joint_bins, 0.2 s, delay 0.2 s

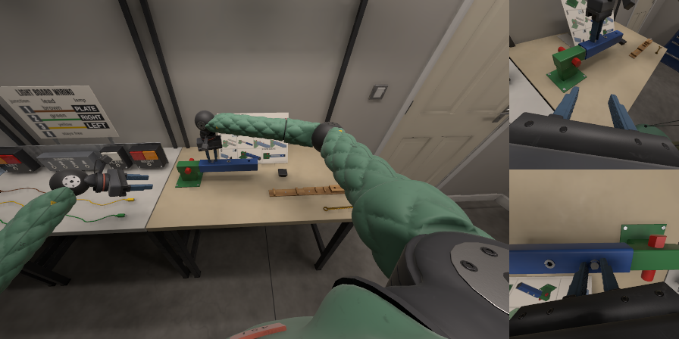R joints 76 32 -81 90 -103 90 -116, 854 -99 140, 2 1 -100, 12 99 1, 23. L joints 33 48 -32 111 -87 61 -40, 751 182 181, 23 -82 -52, -96 -26 0, 55. Torso joints 709. Camera 142 -31 676, 69 -29 -66, -39 -92 0

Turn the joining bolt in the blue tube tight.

128 128 128 127 128 128 125 0 128 128 128 128 128 128 128 127 128
